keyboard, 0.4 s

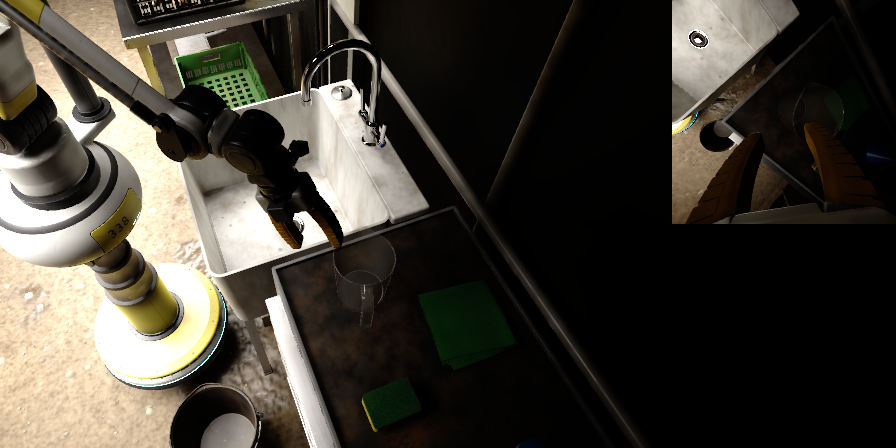R -32 754 469, 33 94 -6, 93 -33 -16, 61. Camera 1342, 0 83 56, 100 0 0

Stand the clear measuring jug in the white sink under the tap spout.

> d25 f65 s4 x1
